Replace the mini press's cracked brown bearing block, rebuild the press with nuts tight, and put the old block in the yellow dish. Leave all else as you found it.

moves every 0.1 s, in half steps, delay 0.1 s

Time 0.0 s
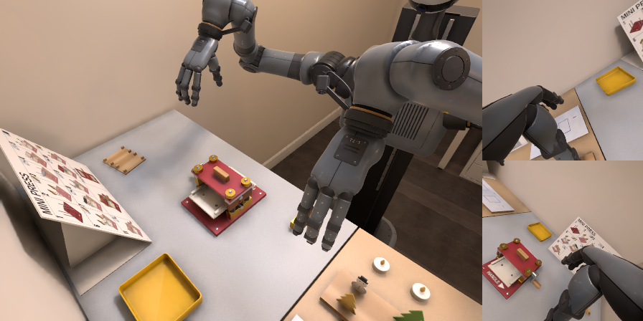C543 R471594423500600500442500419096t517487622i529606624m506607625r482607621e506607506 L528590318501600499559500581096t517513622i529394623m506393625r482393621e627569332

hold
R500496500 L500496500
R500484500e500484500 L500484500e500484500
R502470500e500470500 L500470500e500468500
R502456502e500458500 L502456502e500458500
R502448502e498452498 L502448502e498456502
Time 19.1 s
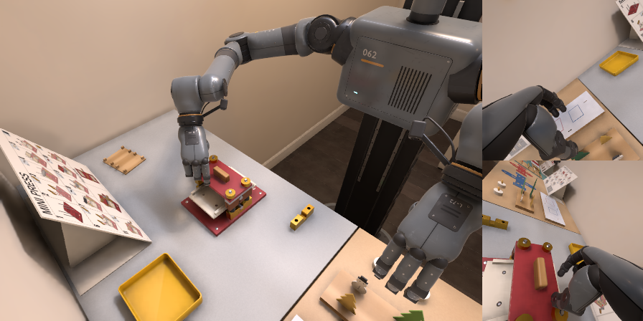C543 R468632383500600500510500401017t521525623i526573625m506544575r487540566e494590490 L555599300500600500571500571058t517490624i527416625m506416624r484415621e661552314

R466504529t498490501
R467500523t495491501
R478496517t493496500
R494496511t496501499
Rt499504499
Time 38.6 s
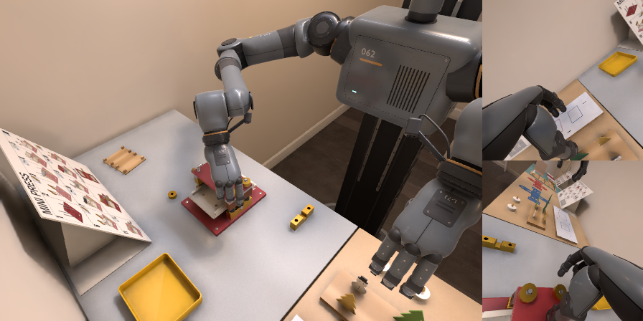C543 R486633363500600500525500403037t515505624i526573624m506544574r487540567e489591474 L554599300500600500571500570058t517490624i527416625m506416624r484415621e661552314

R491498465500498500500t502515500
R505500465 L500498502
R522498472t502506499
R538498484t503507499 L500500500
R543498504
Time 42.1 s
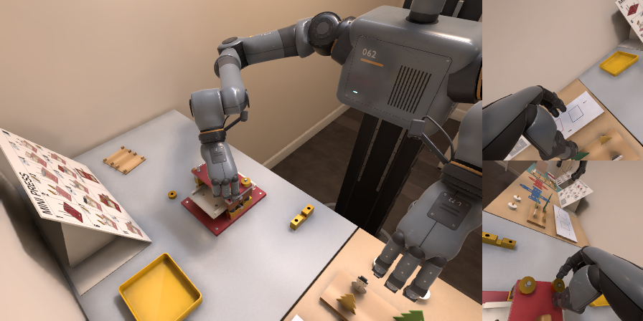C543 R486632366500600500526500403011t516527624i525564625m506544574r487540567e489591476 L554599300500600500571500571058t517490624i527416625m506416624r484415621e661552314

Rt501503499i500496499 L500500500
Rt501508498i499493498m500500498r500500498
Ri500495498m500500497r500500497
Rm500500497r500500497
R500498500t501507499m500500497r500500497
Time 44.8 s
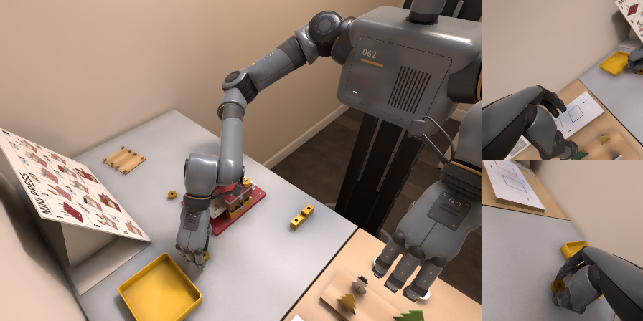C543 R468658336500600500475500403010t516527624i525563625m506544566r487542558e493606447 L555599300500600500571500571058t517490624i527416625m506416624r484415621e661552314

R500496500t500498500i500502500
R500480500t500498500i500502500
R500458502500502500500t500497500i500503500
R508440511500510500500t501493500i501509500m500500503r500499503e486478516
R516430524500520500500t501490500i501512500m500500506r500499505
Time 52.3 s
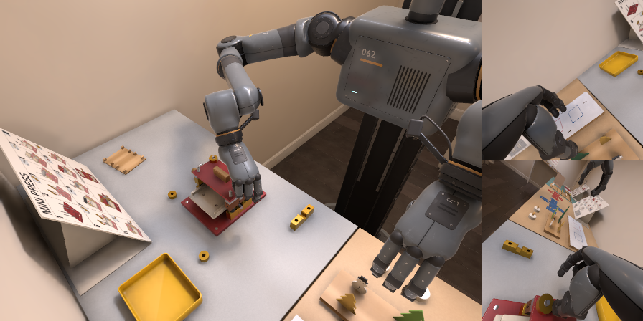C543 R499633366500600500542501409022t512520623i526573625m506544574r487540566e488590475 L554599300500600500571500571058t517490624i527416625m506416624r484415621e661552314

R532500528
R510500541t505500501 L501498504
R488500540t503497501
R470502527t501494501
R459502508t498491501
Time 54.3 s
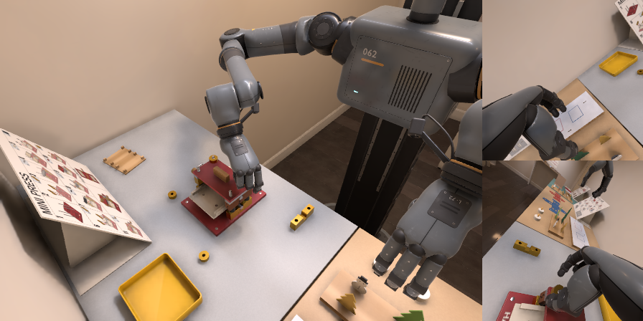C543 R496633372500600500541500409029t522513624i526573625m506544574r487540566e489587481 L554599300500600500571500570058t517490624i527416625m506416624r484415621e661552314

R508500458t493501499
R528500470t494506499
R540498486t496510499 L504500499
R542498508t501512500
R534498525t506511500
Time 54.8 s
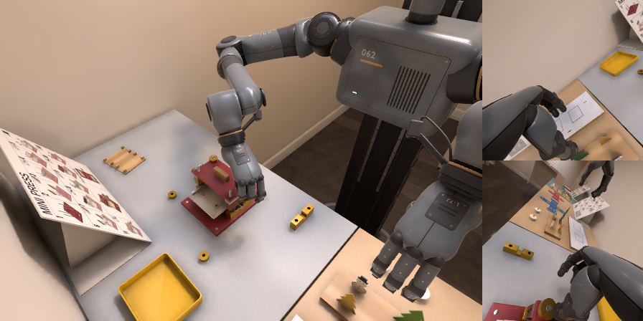C543 R501633366500600500542500409026t505516622i526573625m506544574r487540566e488589476 L554599300500600500571500570058t517490624i527416625m506416624r484415621e661552314

R520498537t510508501
R501500544t511500502
R475502536t509492502 L499496506
R458506518t506486503
R452506493t501483503
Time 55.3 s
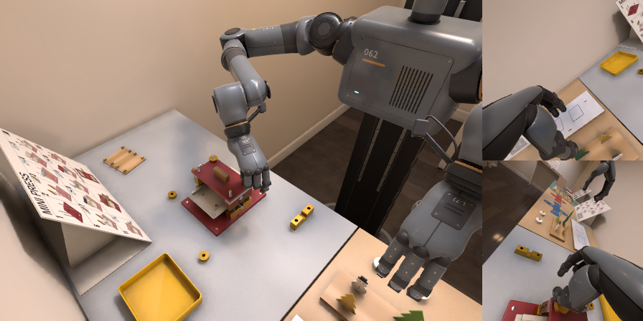C543 R501633373500600500542500409009t525533621i526573625m506544574r487540566e490586483 L555598300500600500571500571058t517490624i527416625m506416624r484415621e661552314

R460506474t496481503
R476504461t488484502
R497502456t486496500
R523500466t490505499 L501502494
R540498484t495510499
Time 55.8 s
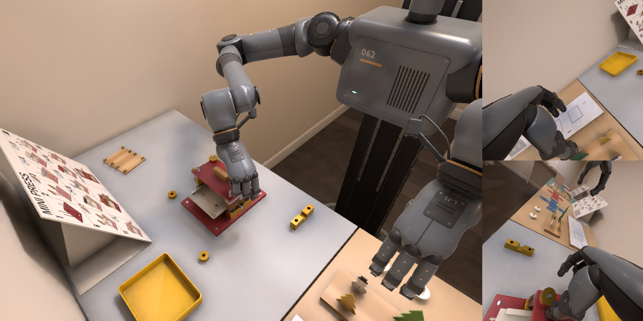C543 R497634367500600501541501409037t514505624i526573625m506544574r487540566e488589476 L553599300500600500571500570058t517490624i527416625m506416624r484415621e661552314

R543496506t500513500
R538496525t507515500
R524496537t512516501
R512496541t517514501
R499496533t520511501
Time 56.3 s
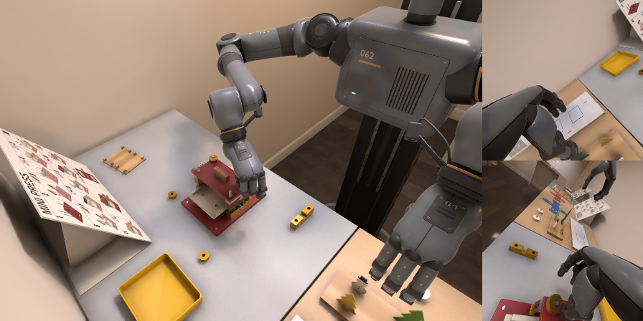C543 R499634371500600500543500410027t500516621i526573625m506544574r487540566e490587481 L553599299501600500571500571058t517490624i527416625m506416624r484415621e661552314

R488496516t522513501 L509496507
R480498491t520514499
R479500469t513511499
R493500456
R514498456t501514498
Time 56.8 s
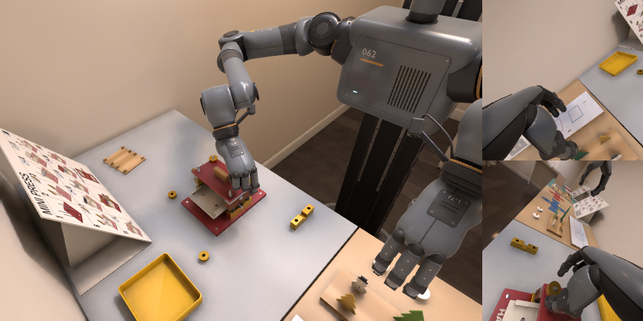C543 R495633370500600501542501409029t526513624i526573625m506544574r487540566e489588479 L554599301500600500571500570058t517490624i527416625m506416624r484415621e661552314

R535498466t499518498
R550498480t502521497
R553498504t506518497
R539498529
R506496540t496493501
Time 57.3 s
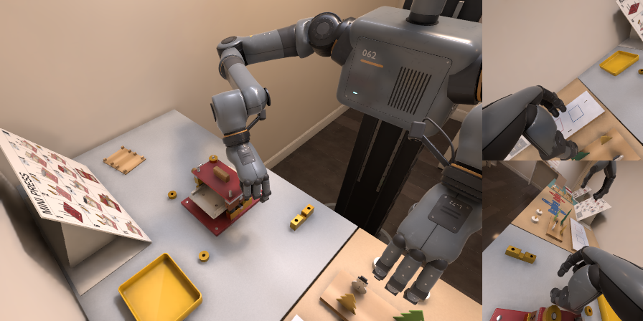C543 R504633368500600501542501409010t523532621i526573625m506544574r487540566e489589478 L555599299500600500571500571058t517490624i527416625m506416624r484415621e662552314

R483500537t494488502
R469502523e504478526 L494502499
R463500508t495492501
R462500488t493491501
R467502469t491494501
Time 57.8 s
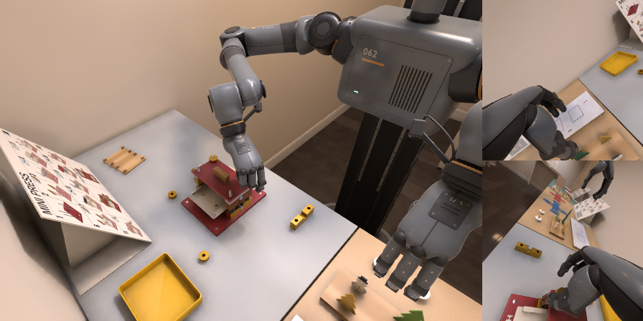C543 R498633373500600500541500409026t520516624i526573625m506544574r487540566e490586483 L555599300500600500571500571058t517490624i527416625m506416624r484415621e661552314

R486502460t493500500
R508500458t496503500
R528498474t500504500
R539498492t502504500 L506498501
R538498512t504505500
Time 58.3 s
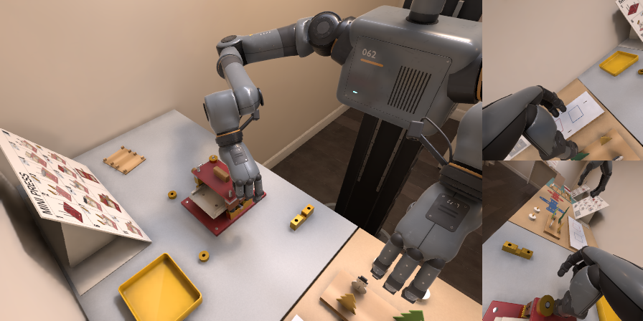C543 R500633366500600500542500409024t510518623i526573625m506544574r487540566e488589475 L554599300500600500571500571058t517490624i527416625m506416624r484415621e661552314

R531500530t507503500
R510502541t508497500 L501498504
R488502542t506493501
R468502531t503490501
R460502514t499492501
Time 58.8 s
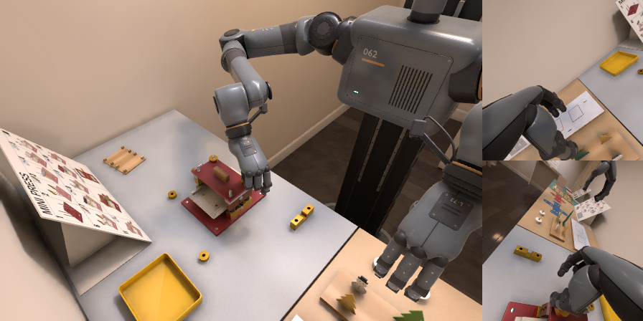C543 R501633374500600500542500409021t521521623i526573625m506544574r487540566e490586483 L555599300500600500571500571058t517490624i527416625m506416624r484415621e661552314

R465500509t497495500
R477496509t497498500
R489496508t497501500
Rt498503500 L504498499
hold
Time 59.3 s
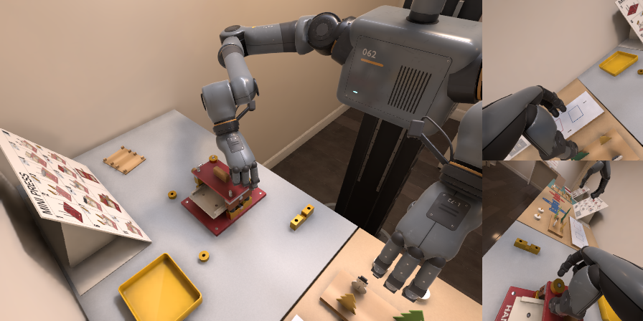C543 R496632376500600500542500409025t517518624i526573625m506544574r487540566e490585485 L555599300500600500571500570058t517490624i527416625m506416624r484415621e661552314

L500500500
R500500498t500503500i500498500
R502500498t500505500i500496500
R502502498i500496500
Rt500504500i500496500
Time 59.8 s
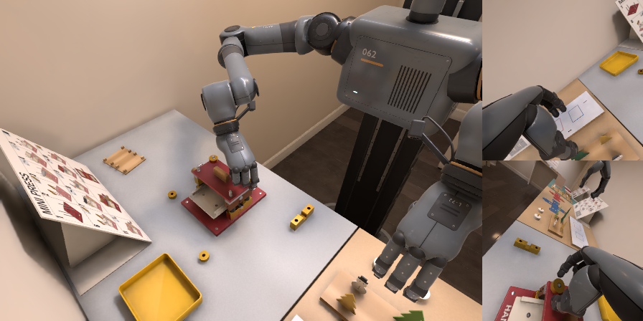C543 R496633375500600500542500409018t517523624i526570625m506544574r487540566e490585484 L555599300500600500571500571058t517490624i527416625m506416624r484415621e661552314

R500502502t500504500i500496500 L498500500
R500500502t500504500i500496500 L498500500
Rt500504500i500496500
Rt500499500i500496500
Ri499495500
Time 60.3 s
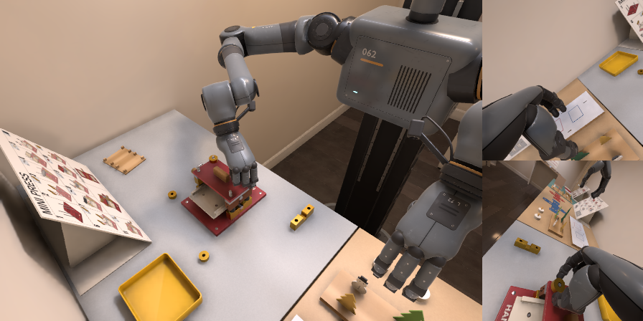C543 R496633375500600500542500409012t517526624i525565625m506544574r487540566e490585485 L554599300500600500571500571058t517490624i527416625m506416624r484415621e661552314

Rt501504499i500497499
Rt501510498i500496498m500500497r500500497
R498498500
R500490500i500495499m500500497r500500497
R500468500m500500497r500500497
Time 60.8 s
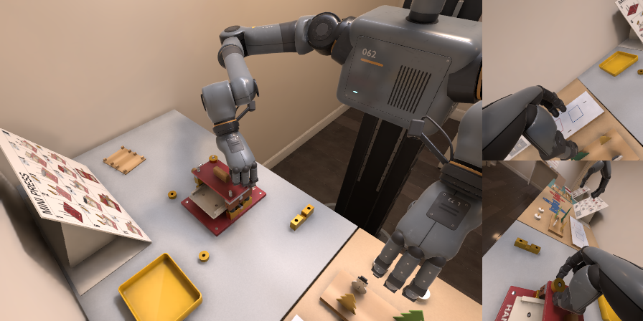C543 R496632375500600500542500409010t516528623i525564625m506544572r487540563e490584485 L554599300500600500571500571058t517490624i527416625m506416624r484415621e661552314

R502452498500502500500i499494499m500500497r500500497
R513458490500506500500m500500497r500500497
R523480480500512500500
R537512466500522500500t502506499i500493498m500500497r500501498
R552540454500528500500
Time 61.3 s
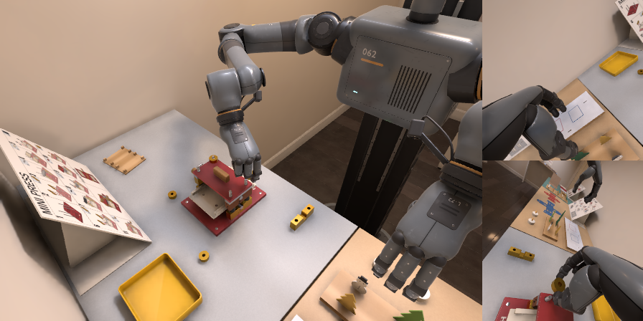C543 R500626371500600501533501406010t516528623i525564625m506544567r487541559e489584482 L554599300500600500571500571058t517490624i527416625m506416624r484415621e661552314

R554560454498530500500
R550574458498532500500
R544584467498534500500
R535588475498534500500
R522584485498530500500
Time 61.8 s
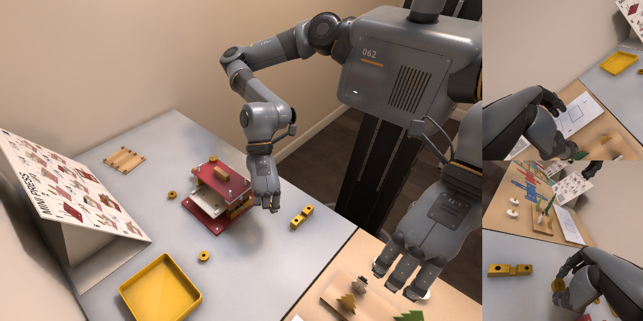C543 R512646361500600500503500400010t516528623i525564625m506544566r487541559e492602473 L554599300500600500571500571058t517490624i527416625m506416624r484415621e661552314

R511572492500522500500
R504554497500512500500
R502536500
R500518502
hold
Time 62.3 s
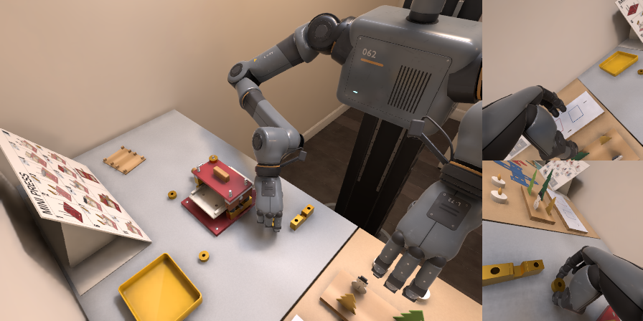C543 R514658360501600500492500400010t516527623i525564625m506544566r487541559e497610472 L554599300500600500571500570058t517490624i527416625m506416624r484415621e661552314

hold
Rt501503499i500497499
Rt500499500i500499500
R498500500i500501500
R498496500t500498500i500502500
R500478500t500498500i500503500e490486498
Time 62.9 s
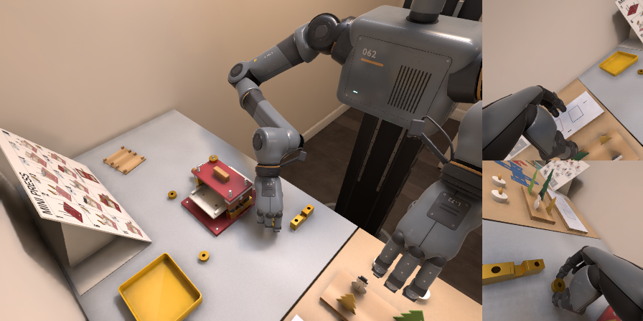C543 R513658360501600500493500400012t516526623i525565625m506544566r487541559e497610472 L554599300500600500571500571058t517490624i527416625m506416624r484415621e661552314

R500456500500502502500t500497500i500503500
R493432507500506500500t501492500i501509500m500500503r500499503
R484416515500508500500t501491500i501510500m500500506r500499505
R470416529500510500500m500500506r500499506
R456422541500512500500m500500505r500500505
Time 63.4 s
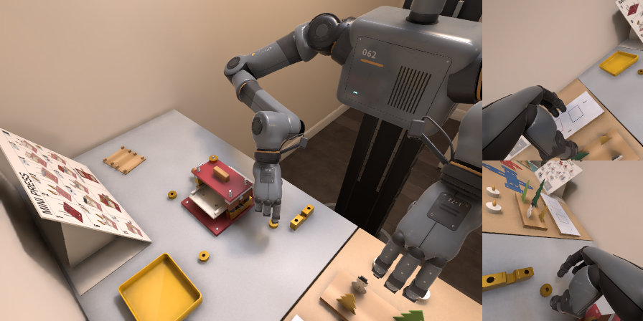C543 R511642362500600500488500401026t517517623i526575625m506544570r487540562e493601475 L554599300500600500571500571058t517490624i527416625m506416624r484415621e661552314

R445434553500512500500m500500503
R438446560502510500500m500500502
R433458565502510500500
R431466567500512500500m500500501
R429474569500512500500e527412573
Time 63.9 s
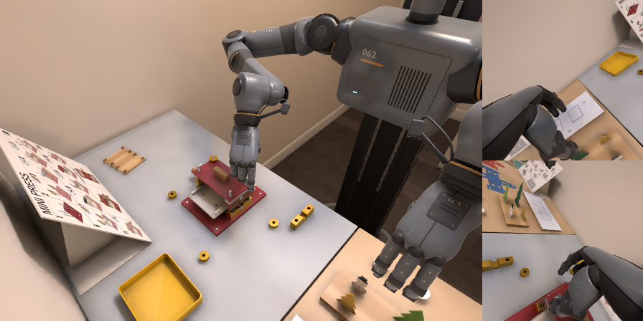C543 R495627377500600500478500403029t517515623i526577625m506544574r487540566e494583493 L554599300500600500571500570058t517490624i527416625m506416624r484415621e661552314

R427482570500512500500e532400564 Le500492502
R426490570500512500500
R429496569502510500500
R442502555502508500500
R458512541500506500500
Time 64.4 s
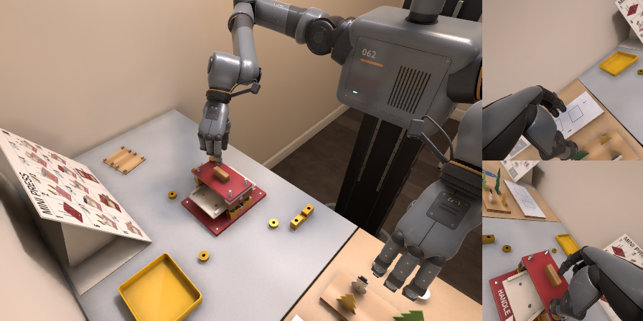C543 R476623396500600500468500405029t517515623i526577625m506544575r487540566e504554505 L554599300500600500571500570058t517490624i527416625m506416624r484415621e661551314

R477510522500504500500
hold
hold
R498500502
hold
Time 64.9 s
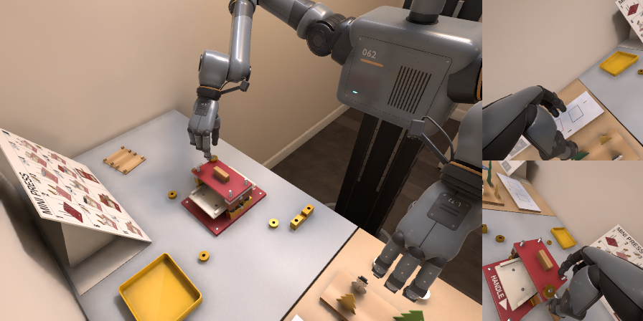C543 R472625399500600500466500406029t517515623i526577625m506544575r487540566e506547503 L554599300500600500571500571058t517490624i527416625m506416624r484415621e661551314

hold
R502518500t500503500i500497500
R504536501t500505500i500495500
R504542501t500505500i500495500
R502534500t500504500i500495500
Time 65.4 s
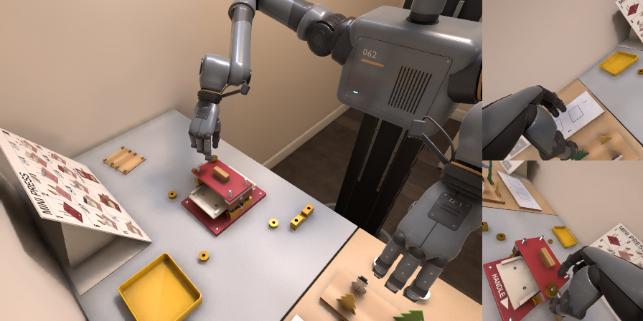C543 R473630400500600500465500406024t517518623i526573625m506544575r487540566e504557506 L554599300500600500571500571058t517490624i527416625m506416624r484415621e661551314

R500520500t500504500i500495500
Ri500495500
R502500500t500504500i500495500
Rt500504500i500495500
Rt500504500i500495500
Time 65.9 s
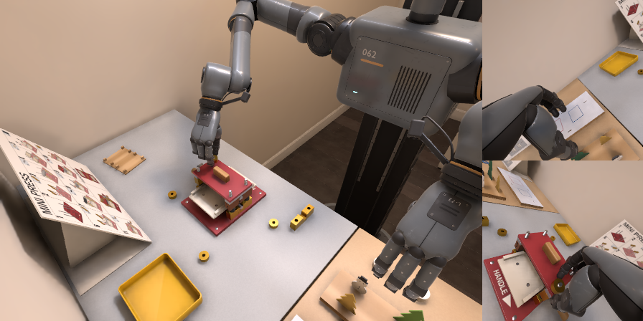C543 R473633400500600500465500406015t517524624i525566625m506544575r487540566e503560506 L555599300500600500571500571058t517490624i527416625m506416624r484415621e661551314

Rt500504500i500499500
Rt500504500
Rt500505499i499492498
Rt501516495i498480493m500500497r500500498
R500502500500496500500t503527490i498470486r500500497
R498502500502474500500t504530488i498468484m500500497
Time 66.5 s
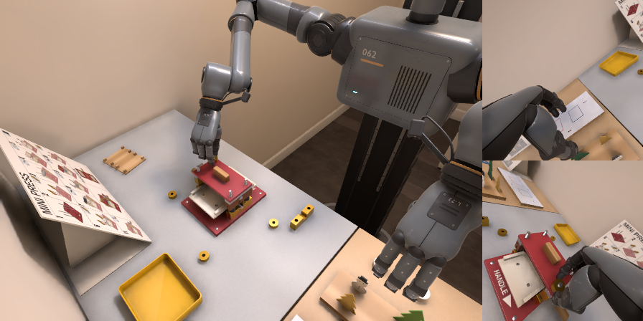C543 R473633399500600500466500406009t516528623i525563625m506544573r487540565e503561506 L554599300500600500571500571058t517490624i527416625m506416624r484415621e661551314

R498500500502452500500t505530488m500500497r500500497
R496502501500440502500m500500497r500500497
R496502499500438500500t508529489m500500497
R496502499502438500500m500500497r500500497
R498502498502436500500
